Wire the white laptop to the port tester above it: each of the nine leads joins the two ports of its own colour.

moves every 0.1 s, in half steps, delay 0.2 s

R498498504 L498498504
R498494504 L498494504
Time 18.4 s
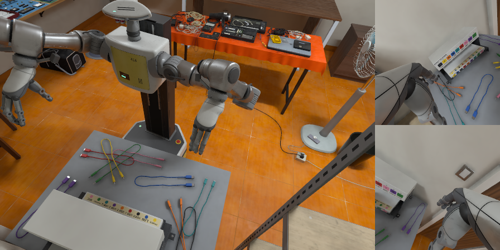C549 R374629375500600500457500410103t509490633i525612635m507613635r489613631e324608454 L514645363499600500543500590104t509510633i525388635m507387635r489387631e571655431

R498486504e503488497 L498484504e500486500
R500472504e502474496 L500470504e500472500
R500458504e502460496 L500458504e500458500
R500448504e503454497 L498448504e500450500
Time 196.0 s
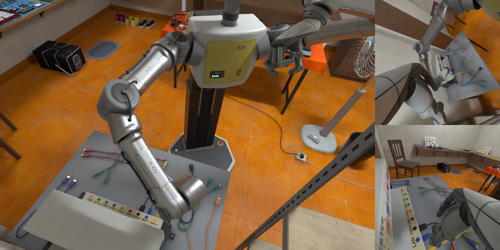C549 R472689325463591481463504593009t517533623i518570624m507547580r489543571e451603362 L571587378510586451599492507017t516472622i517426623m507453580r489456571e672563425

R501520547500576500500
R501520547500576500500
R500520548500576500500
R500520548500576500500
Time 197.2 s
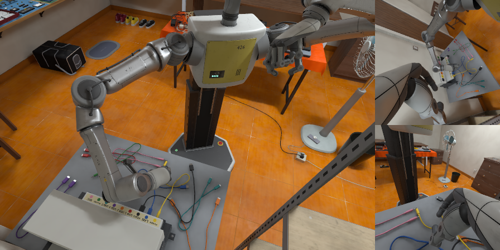C549 R473702355482590539594504534009t517533623i518570624m507547580r489543571e419615384 L571587378510586451599492507017t516472622i517426623m507453580r489456571e672563425

R497526554498576499500
R496540551499572497500
R499550541499558497500
R499552526498536499500
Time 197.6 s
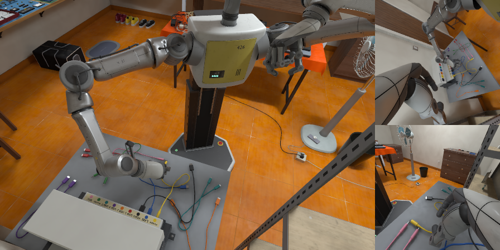C549 R473707365504590544598505481009t517533623i518570624m507547580r489543571e406611401 L570587378510586451599492507017t516472622i517426623m507453580r489456571e672563425

R501540512
R500520504
hold
R501498503
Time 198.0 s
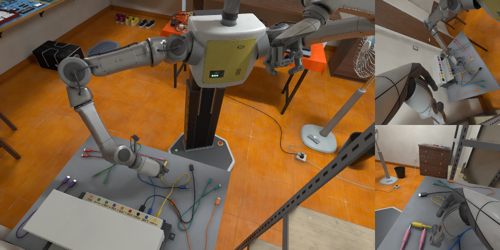C549 R473716370517590541589504455009t517533623i518570624m507547580r489543571e402614408 L571587378510586451599492507017t516472622i517426623m507453580r489456571e672563425

hold
hold
R511506520497500503500
R519516540492498503500
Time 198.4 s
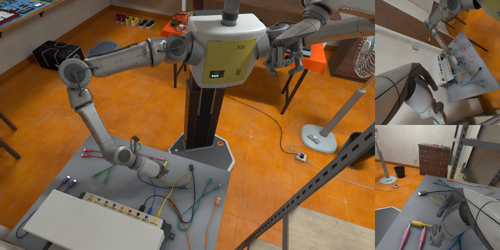C549 R473717370517590540589504455009t517533623i518570624m507547580r489543571e402615409 L571587378510586451599492507017t516472622i517426623m507453580r489456571e672563425

R530524560489496506500
R535528569487496505500
R528534555489496504500
R515536533492498503500
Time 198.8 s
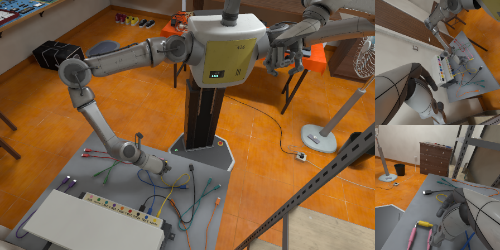C549 R476720377514592536590504456009t517533623i518570624m507547580r489543571e401615410 L571587378510586451599492507017t516472622i517426623m507453580r489456571e672563425

R504530515
R497520507
R497510503
hold
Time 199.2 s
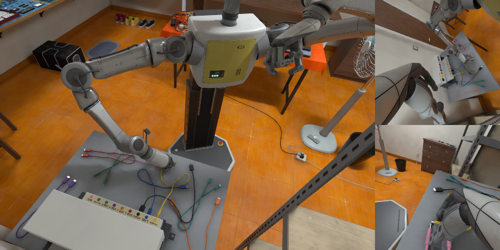C549 R480728384511594531590503457009t517533623i518570624m507547580r489543571e401620411 L571587378510586451599492507017t516472622i517426623m507453580r489456571e672563425

Rt500501500
Rt501505499i500497499m500500498r500500499
Rt502509497i501493497m500500496r500500497
Rt501514495i502488495
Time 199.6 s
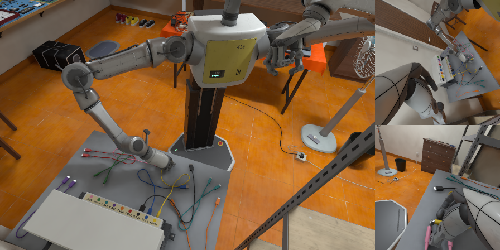C549 R479728384511594531590503457009t517533622i518569623m507547580r489543571e400620412 L571587378510586451599492507017t516472622i517426623m507453580r489456571e672563425

Rt501513496i502488496m500500497r500500497
Rt500508498i501492498m500500497r500500497
Rt499503500i500497500m500500497r500500497
Rt499502500i500498500m500500497r500501497
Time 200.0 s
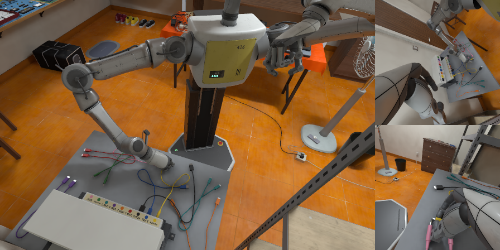C549 R479729385511594531590503457000t518541620i519563620m507547576r489543568e400621412 L570587378510586451599492507017t516472622i517426623m507453580r489456571e672563425

Rt499503499i500497499m500500497r500501497
R501494503t500505498i501496498m500500497r500501497
R501486503t500507498i501494498m500500497r500501497
R501476503t500505498i501496498m500501497
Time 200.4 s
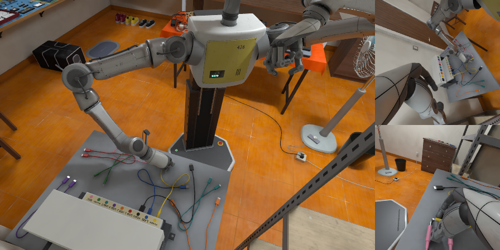C549 R479729384511594531590503457000t518541621i519563622m507547572r489544564e400621412 L571587378510586451599492507017t516472622i517426623m507453580r489456571e672563425

R504470500503498499500t500504499i501496499r500501498
R523470497511496496500t500504499m500501499r500502499
R540478494519494493500t500504499i500496499
R536500494516494494500t500505499
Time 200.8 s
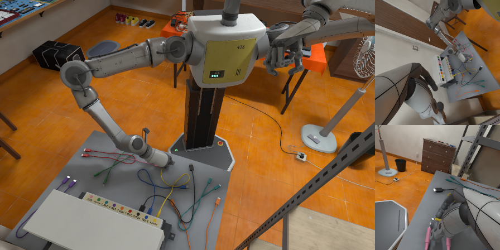C549 R479725385511594532590503458000t518541621i519563622m507548568r489545561e400617412 L571587378510586451599492507017t516472622i517426623m507453580r489456571e672563425

R520520496510496498500
R506526501
R503520503t500505498i501494498
R500514504
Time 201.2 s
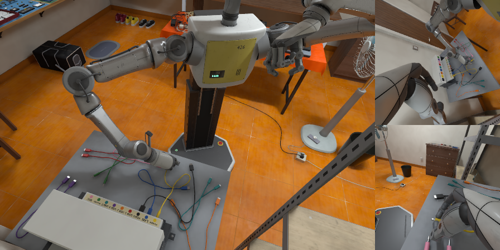C549 R485725384513590541592504461000t518541622i519563622m507548568r489547560e404620405 L571587378510586451599492507017t516472622i517426623m507453580r489456571e672563425

R501510503
hold
R502500501
hold
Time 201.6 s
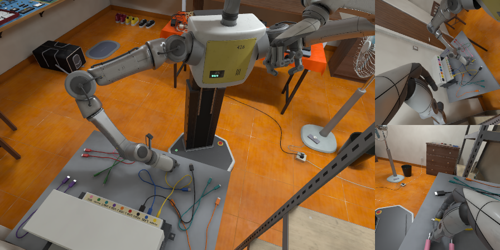C549 R485728384513590542592504461000t518541622i519562622m507548568r489547560e404623405 L570587378510586451599492507017t516472622i517426623m507453580r489456571e672563425

hold
Rt500505499i500496499
Rt500502500i500499500
Rt500499500i500501500
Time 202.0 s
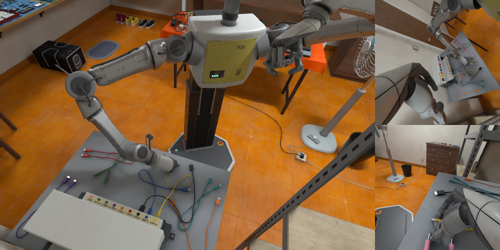C549 R486729384513590542592504461000t518541622i519562622m507548568r489547560e404624405 L571587378510586451599492507017t516472622i517426623m507453580r489456571e672563425

hold
hold
Rt500499500i500501500
Rt500497500i500503500
